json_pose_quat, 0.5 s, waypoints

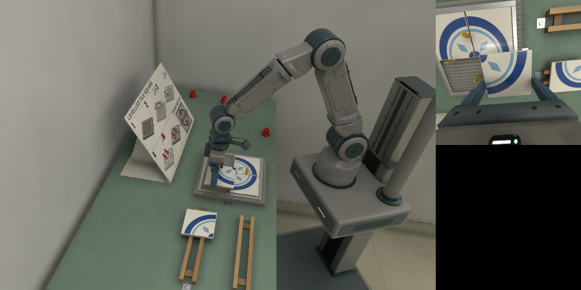R 519 -36 92, 1 0 -100, 39 92 0, 99. Base. Camera 809 797 915, -26 -74 -62, -96 27 7
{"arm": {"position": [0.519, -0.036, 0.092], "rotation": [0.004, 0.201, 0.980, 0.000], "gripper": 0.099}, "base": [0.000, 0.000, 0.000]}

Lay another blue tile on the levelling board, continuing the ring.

{"arm": {"position": [0.523, -0.068, 0.090], "rotation": [0.003, 0.203, 0.979, 0.000], "gripper": 0.088}}
